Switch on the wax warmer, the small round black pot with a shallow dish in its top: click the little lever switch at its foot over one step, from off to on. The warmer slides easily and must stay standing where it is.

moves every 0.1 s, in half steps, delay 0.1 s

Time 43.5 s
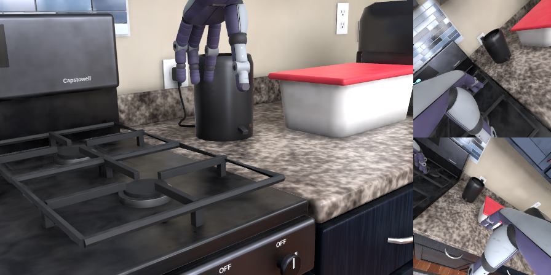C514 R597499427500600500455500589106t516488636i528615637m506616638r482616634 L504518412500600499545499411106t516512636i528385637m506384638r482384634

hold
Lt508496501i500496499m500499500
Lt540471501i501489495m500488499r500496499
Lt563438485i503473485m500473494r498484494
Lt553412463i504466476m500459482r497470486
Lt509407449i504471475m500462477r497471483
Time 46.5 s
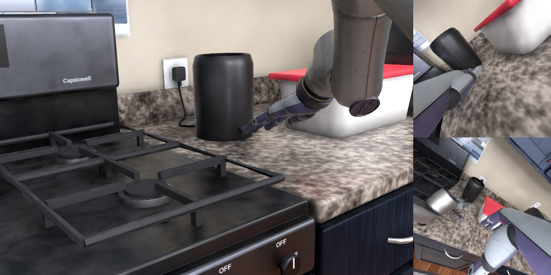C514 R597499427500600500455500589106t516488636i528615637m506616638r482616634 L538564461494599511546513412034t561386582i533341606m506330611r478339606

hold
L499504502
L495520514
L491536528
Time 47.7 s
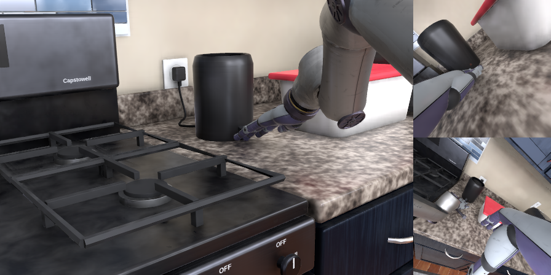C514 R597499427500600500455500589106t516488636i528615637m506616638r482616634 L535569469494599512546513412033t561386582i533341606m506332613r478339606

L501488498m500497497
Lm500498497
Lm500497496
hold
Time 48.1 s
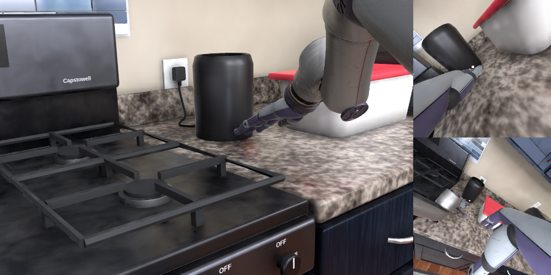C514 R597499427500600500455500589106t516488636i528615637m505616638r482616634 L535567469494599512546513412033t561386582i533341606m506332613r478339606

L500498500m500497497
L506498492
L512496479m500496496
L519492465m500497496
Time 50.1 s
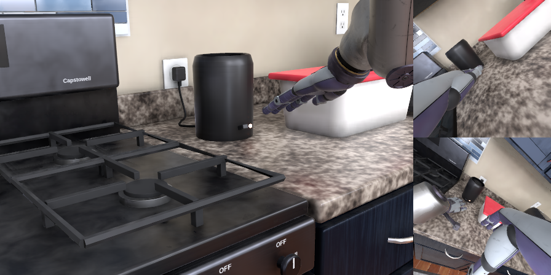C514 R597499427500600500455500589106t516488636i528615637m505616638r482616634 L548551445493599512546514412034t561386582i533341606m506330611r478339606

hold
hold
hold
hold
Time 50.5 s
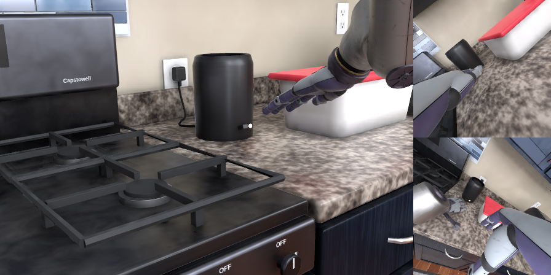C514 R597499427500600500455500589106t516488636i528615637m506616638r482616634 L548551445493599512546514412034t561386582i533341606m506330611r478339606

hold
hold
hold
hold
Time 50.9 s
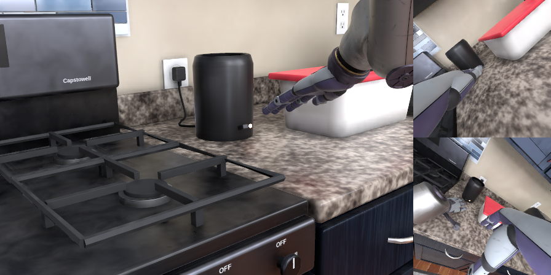C514 R597499427500600500455500589106t516488636i528615637m506616638r482616634 L548551445493599512546514412034t561386582i533341606m506330611r478339606

done
